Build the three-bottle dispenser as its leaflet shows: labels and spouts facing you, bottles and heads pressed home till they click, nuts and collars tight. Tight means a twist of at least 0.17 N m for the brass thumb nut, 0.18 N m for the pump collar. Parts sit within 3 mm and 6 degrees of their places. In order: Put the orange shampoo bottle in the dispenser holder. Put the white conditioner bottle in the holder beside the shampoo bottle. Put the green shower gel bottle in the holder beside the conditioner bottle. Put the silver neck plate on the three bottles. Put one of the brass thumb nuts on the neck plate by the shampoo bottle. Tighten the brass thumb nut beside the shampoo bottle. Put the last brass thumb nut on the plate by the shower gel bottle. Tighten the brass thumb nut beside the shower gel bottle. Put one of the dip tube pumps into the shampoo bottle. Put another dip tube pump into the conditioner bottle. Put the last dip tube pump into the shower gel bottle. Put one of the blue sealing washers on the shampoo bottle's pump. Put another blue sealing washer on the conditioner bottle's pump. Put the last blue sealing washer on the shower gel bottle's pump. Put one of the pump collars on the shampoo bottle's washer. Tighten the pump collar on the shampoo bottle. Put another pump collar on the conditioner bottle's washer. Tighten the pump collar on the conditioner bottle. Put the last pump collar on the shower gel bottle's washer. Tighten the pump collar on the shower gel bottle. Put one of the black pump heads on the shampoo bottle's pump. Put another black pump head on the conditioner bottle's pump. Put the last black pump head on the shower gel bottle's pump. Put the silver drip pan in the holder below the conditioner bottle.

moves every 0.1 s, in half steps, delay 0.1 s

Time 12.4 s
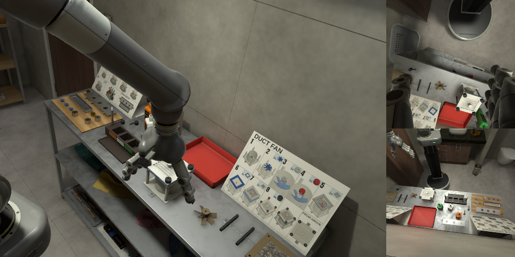C535 R495651397500600500412500548152t500408676i530590678m500590678r470590678e421526364

hold
B500500503
B500500511
B500500521
R499500502 B500500532
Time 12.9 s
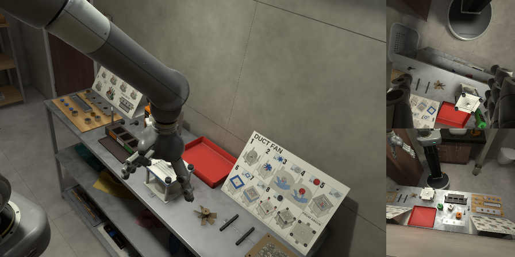C535 R493651400500600500411500545152t500408676i530590678m500590678r470590678e420526365

B500500541
R499500502 B500500550
B500500558
B500500565
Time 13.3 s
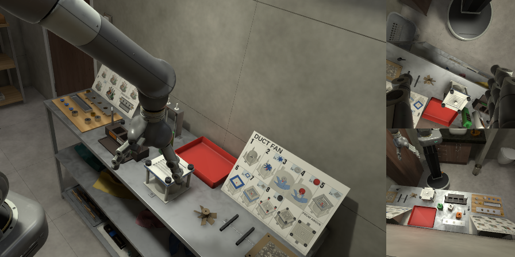C535 R483651414500600500405500531152t500408676i530590678m500590678r470590678e416526368

B500500570
B500500574
R499500502 B500500577
B500500579
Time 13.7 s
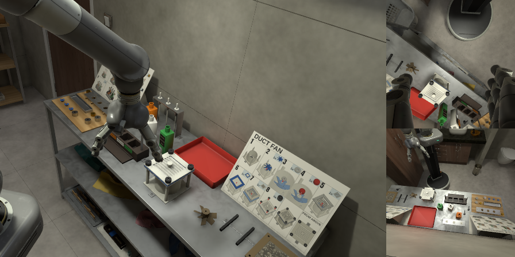C535 R463651431500600500400500509152t500408676i530590678m500590678r470590678e409526371

B500500579
B500500577
B500500573
B500500569
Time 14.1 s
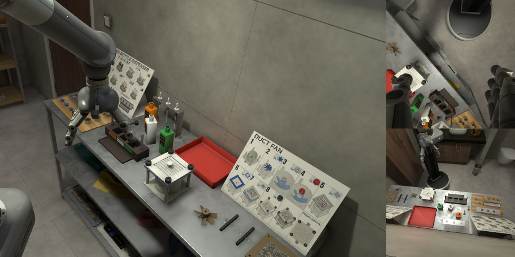C535 R437651445500600500402500483152t500408676i530590678m500590678r470590678e400526372

R501500498 B500500564
B500500557
B500500549
B500500540
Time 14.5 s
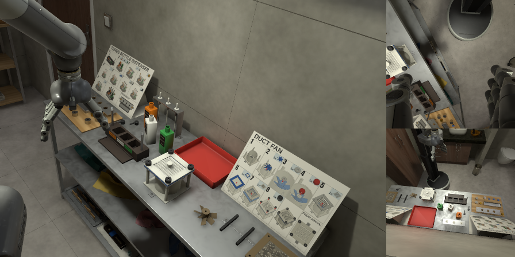C535 R420651449500600500405500468152t500408676i530590678m500590678r470590678e394526372

B500500531
B500500520
R503500500 B500500509
B503500502
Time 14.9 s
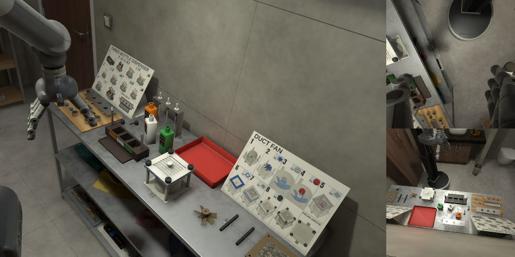C535 R413651450500600500408500462152t500408676i530590678m500590678r470590678e392526372

B509500500
B516500500
B524500499
R499500502 B532500499
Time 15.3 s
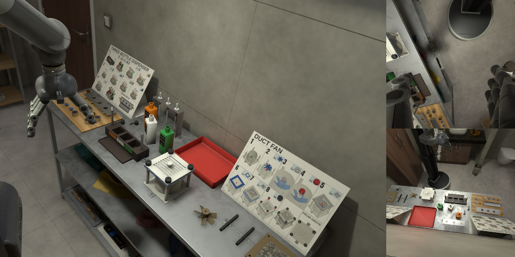C535 R410651458500600500408500462152t500408676i530590678m500590678r470590678e389526378

B538500500
B544500501
B551500501
B556500500
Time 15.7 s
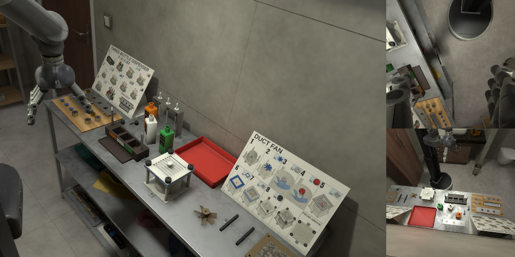C535 R401651477500600500408500462152t500408676i530590678m500590678r470590678e382526395

B560500500
B564500500
B567500501
B569500501
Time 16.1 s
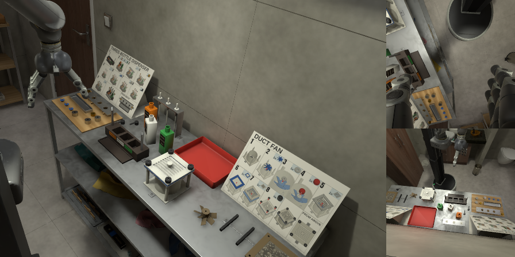C535 R392651500500600500408500462152t500408676i530590678m500590678r470590678e371526421

B570500501
B571500500
B570500500
B568500501
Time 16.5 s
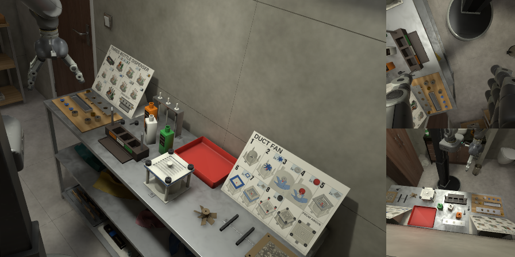C535 R380651529500600500408500461152t500408676i530590678m500590678r470590678e359526450

B566500501
B562500500
B558500500
B554500501
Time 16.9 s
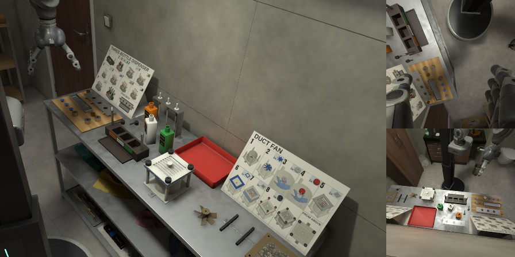C535 R369651555500600500408500461152t500408676i530590678m500590678r470590678e348526476

B549500501
B542500500
B535500500
B529500500
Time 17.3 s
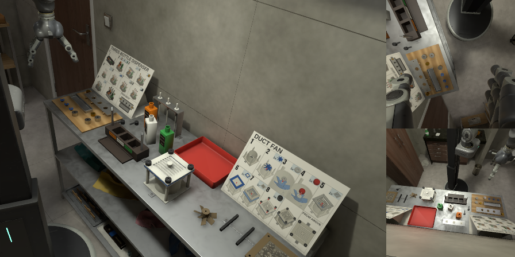C535 R361651572500600500408500461152t500408676i530590678m500590678r470590678e341526493

B521500500
B513500500
hold
B501500493
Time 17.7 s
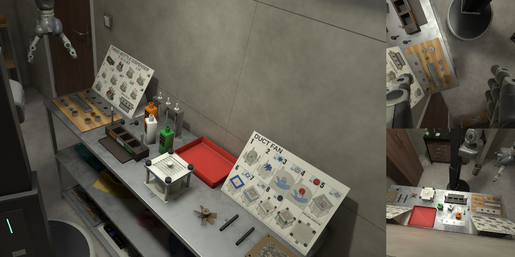C535 R358651578500600500408500461152t500408676i530590678m500590678r470590678e338526499

B500500481
R502500501 B500500466
B500500453
R503500500 B500500442
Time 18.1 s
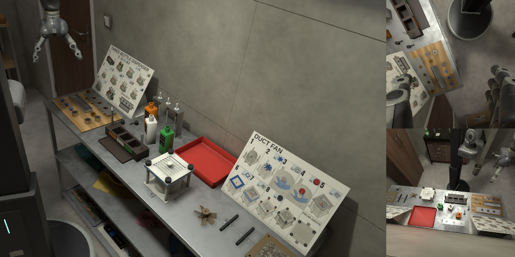C535 R369651576500600500405500470152t500408676i530590678m500590678r470590678e341526500

B500500434
R501500498 B500500429
B500500428
B500500430
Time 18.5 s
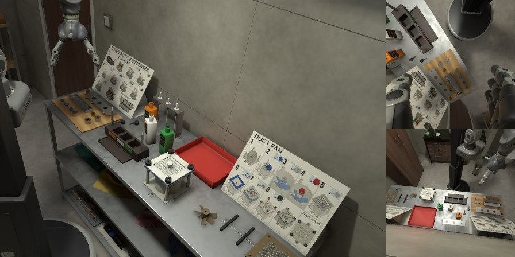C535 R392651569500600500400500491152t500408676i530590678m500590678r470590678e349526500

B500500435
B500500443
B500500454
B500500466
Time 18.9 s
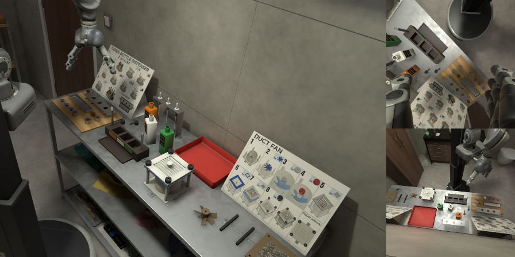C535 R411651558500600500400500510152t500408676i530590678m500590678r470590678e355526498

R499500502 B500500480
hold
hold
R497500500
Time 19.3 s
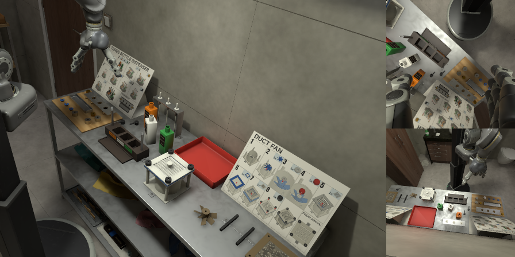C535 R413651556500600500401500512152t500408676i530590678m500590678r470590678e356526498

hold
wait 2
Ri500504498r500504498
Ri500515493r500515493
Ri500524487r500524487
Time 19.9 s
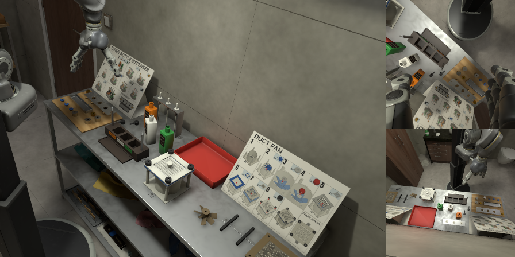C535 R412651556500600500401500512152t500408676i530592677m500590678r470592677e356526498

Ri500528483r500528483
Ri500521485r500521485
hold
hold
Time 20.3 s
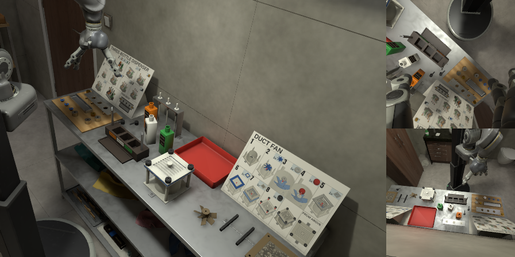C535 R412651556500600500401500512152t500407676i530621660m500590678r470621660e356526498

Ri500502498r500502498
Rt500503500m500498500
R507506503t500511500m500489500
R515512510t500512500m500488500
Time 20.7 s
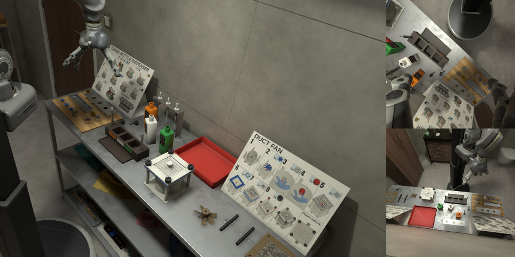C535 R413652557500600500401500512152t500411676i530624657m500586679r470624657e356526499

R524518514t500511499m500489499
R530522517t500508499m500490499
R538528520t500507500m500489500
R544534525t500506500m500488500
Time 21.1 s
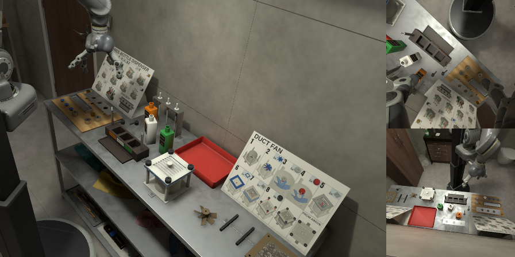C535 R421658561500600500401500512122t500424676i530624657m500569678r470624657e360529508

R547536527t500507500m500488500
R547536527t500507500m500488500
R548536526t500508500m500488500
R548536526t500508499m500488500
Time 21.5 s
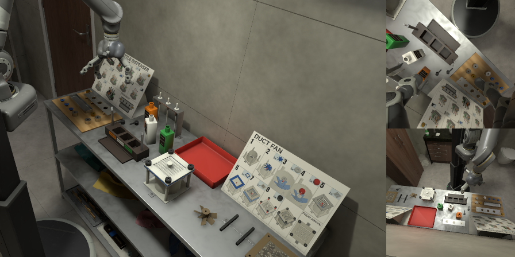C535 R431666567500600499401500512100t500432676i530624657m500555678r470624657e367535521

R547536527t500509499m500488500
R548538526t500509500m500488500
R548536526t500509500m500488500
R547536527t500510500m500488500
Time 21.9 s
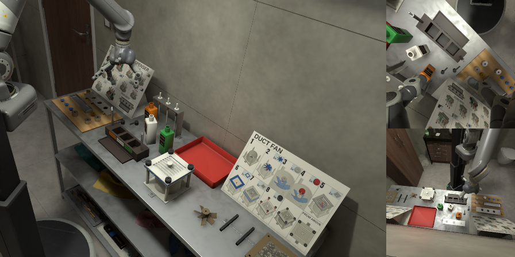C535 R441673572500600499401500512079t500440676i530624657m500543678r470624657e376543530

R549536529t500510500m500488500
R549538529t500510500m500495500
R548536526t500512500m500495500
R548536526t500512500e532544531
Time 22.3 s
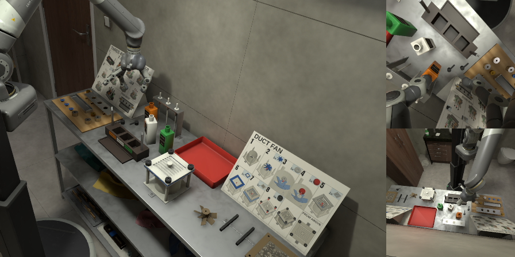C535 R452682579500600499401500512058t500452676i530624657m500533678r470624657e385553538

R547536527t500512500
R547536527t500512500
R547536525t500504499i500499501m500491498r500499501e548542508
R545534523t500502500i500501500m500499500r500501500
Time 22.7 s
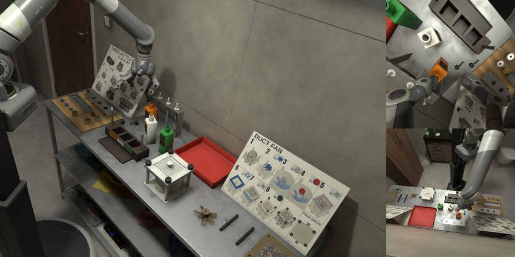C535 R462690585499600499401500512042t500464676i530624657m500529678r470624657e394563543

R539528521t500504499i500500501m500496499r500500501
R531524519t500511498i500495504m500489497r500495504
R523518513501502498500t500500501i500499500m500502500r500499500
R518514509t500500501i500502498m500506502r500502498
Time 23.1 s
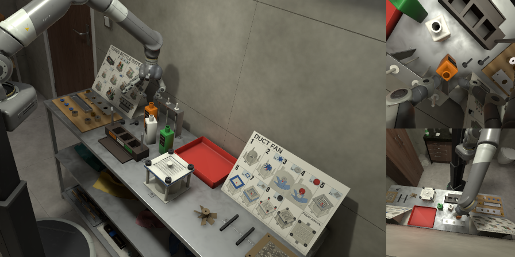C535 R470695589500600499401500512028t500470675i530621660m500521676r470621660e400572545

R511508506m500509502
Ri500502499
hold
hold
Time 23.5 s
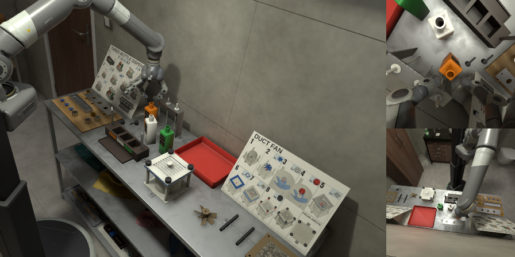C535 R471696589500600500401500513040t500467676i530626656m500530678r470625656e401573545

R498512499500504500500
R498526499500506500500
R500532497500504500500
R501532498
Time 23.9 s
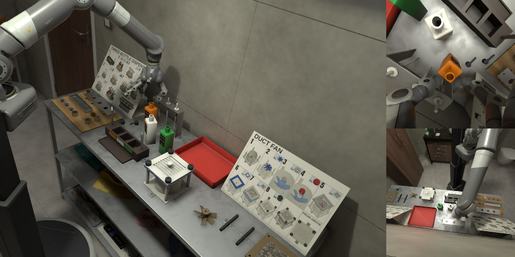C535 R471701589500600500401500516040t500467676i530625657m500530678r470625656e402576546

R500526500
R500518500
R500508500
hold
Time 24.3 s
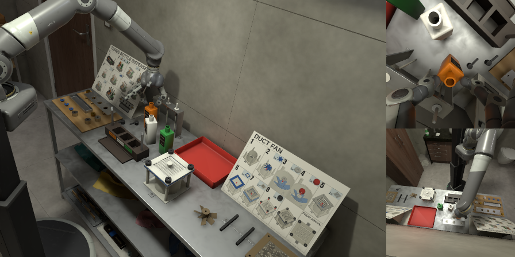C535 R471705589500600500401500516040t500467676i530625657m500530678r470625656e403578547

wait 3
Rt500509500m500492500
Rt500512500m500488500
Rt500513500m500488500
Rt500504499m500496499r500499501
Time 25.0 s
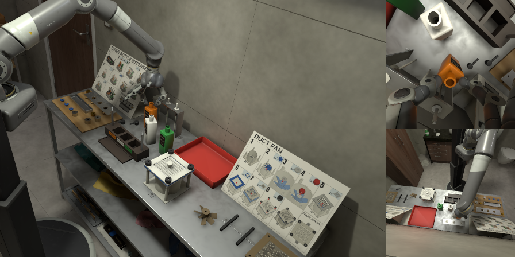C535 R471705589500600500401500516021t500476676i530625657m500521678r470625656e403578547

Rt500510497i500497503m500486495r500495505
Rt500516493i500493506m500475489r500493506
R500494500t500520491i500491508m500470486r500493506
R500484500t500521491i500492506m500470486r500492506
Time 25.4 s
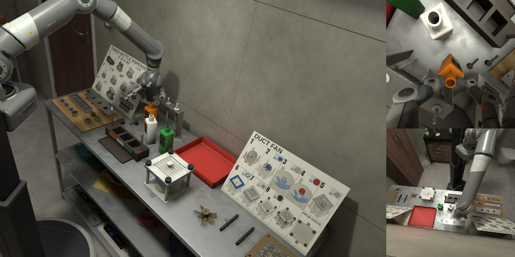C535 R471705589500600500401500516017t500479675i530619662m500519677r470619662e403578547

R498472499t500520492i500492506r500492506
R498462499500502500500i500493505r500492506
R500458500i500497502r500492505
R500462500500500500500r500492505
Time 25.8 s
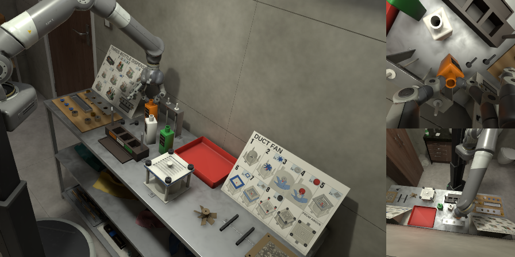C535 R471698589500600500401500517017t500479675i530607671m500519677r470610668e401573545

R500472500r500492505
Rr500492505
hold
hold
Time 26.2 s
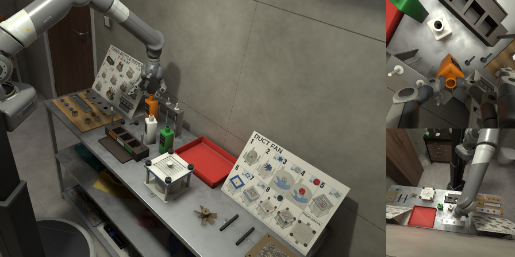C535 R471694589500600500401500516017t500479675i530605672m500519677r470602674e400571544

R488494490
R470486476500498500500
R452482464502496501500
R441482455500494503500e465446477
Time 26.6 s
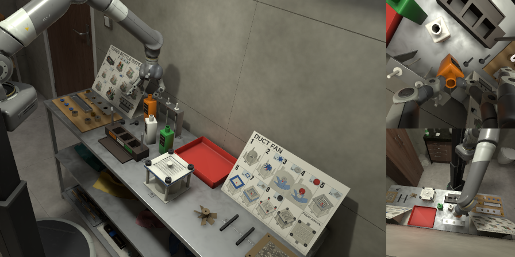C535 R467692586500600500401500515017t500479675i530605672m500519677r470599675e397565541

R434484448499494504500e462446474
R430486444499494504500e471442459
R427490441500494503500e479444450
R431496439500496503500
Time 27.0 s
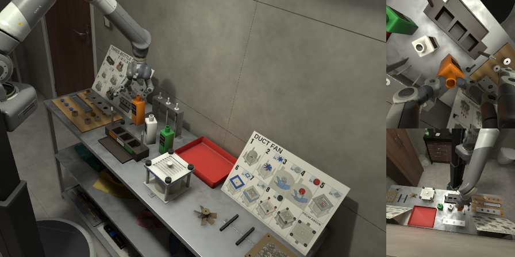C535 R450689572498600501401498510017t500479675i530605672m500519677r470599675e390552533

R434502445499496504500
R441506455499496504500
R455508467499496502500
R469506475
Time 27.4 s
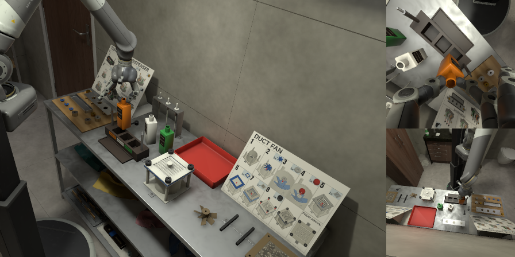C535 R437690562497600502400497507017t500479675i530605672m500519677r470599675e386545527

R484504488
R497500498
hold
hold
